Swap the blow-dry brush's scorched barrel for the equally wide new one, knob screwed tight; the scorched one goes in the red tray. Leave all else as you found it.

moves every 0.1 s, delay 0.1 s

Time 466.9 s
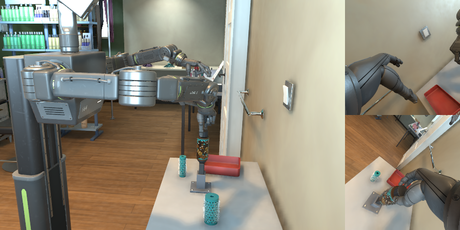C515 R535588513500600498530502595031t515518605i520560605m504563605r492534548l482534543e484532434 L536548580533588467416544532080t513511603i520411604m505411605r492466556l482467550e441535642

R497499501502558500500i500501500m500499500r500500503l501500501e499467511
R498498501501560500500t499499500m501499500l501499504
R500498500501565499500r500500506
R501498500500570498500t498500500r500501504e510495541
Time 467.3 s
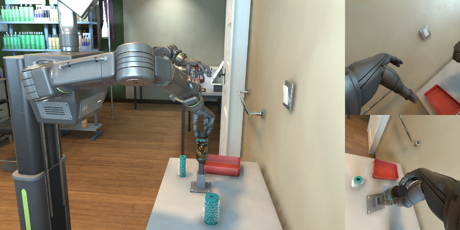C515 R534588513498600499583502556034t514516605i520562605m504563605r492533550l482533545e483519437 L536548580533588467416544532080t513511603i520411604m505411605r492466556l482467550e441535642

R501498500500571498500t499502500i500499500m501499500r500500504l500500504e510493552
R500498500500555498500t499506500i500495500m501495500
hold
R498499499500495499500t500502500i500495500m500497500
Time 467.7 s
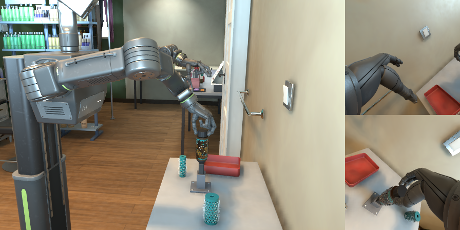C515 R535588513499600500599501490033t513516605i520562605m505563605r492534555l482533549e486517450 L537548580533588467416544532080t513511603i520411604m505411605r492466556l482467550e441534642

R498499498500463500500t501506499i499499500m499496499e495499474
R498499497500442500500t502515496i499496499m499493497r500500498l500500498
R498499498500432500500t502523493i499492497m499490496e490502458
R498499498500431500500t500520494m500490496r500500497l501500498
